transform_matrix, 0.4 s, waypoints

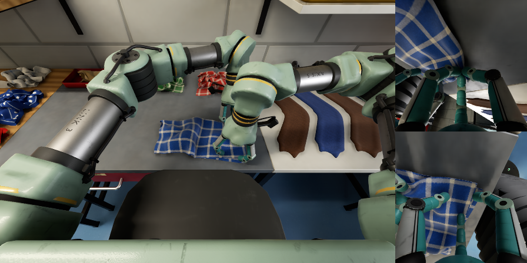R 345 -113 797, 0 0 -100, -94 33 0, 52, tips 0 -34 146, 29 17 146, -30 17 146. L 450 -130 802, -31 -8 -95, 95 -15 -29, 2, tips 0 10 144, 8 -3 142, -7 -3 142. Base. Head 0 52. Camera 101 -1 1205, 62 0 -79, 0 -100 0
right matrix: -0.327 -0.945 0.002 0.345 -0.945 0.327 -0.002 -0.113 0.002 -0.002 -1.000 0.797; gripper: 0.052; thumb: 0.000 -0.034 0.146; index: 0.029 0.017 0.146; middle: -0.030 0.017 0.146
left matrix: 0.118 0.945 -0.305 0.450 0.986 -0.149 -0.081 -0.130 -0.122 -0.291 -0.949 0.802; gripper: 0.002; thumb: 0.000 0.010 0.144; index: 0.008 -0.003 0.142; middle: -0.007 -0.003 0.142
base: 0.000 0.000 0.000
head: -0.001 0.899

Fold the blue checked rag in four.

right matrix: -0.327 -0.945 0.002 0.346 -0.945 0.327 -0.002 -0.120 0.001 -0.002 -1.000 0.797; gripper: 0.054; thumb: 0.000 -0.035 0.147; index: 0.030 0.017 0.147
left gripper: 0.017; thumb: 0.000 -0.010 0.130; index: -0.017 0.010 0.122; middle: 0.017 0.010 0.122
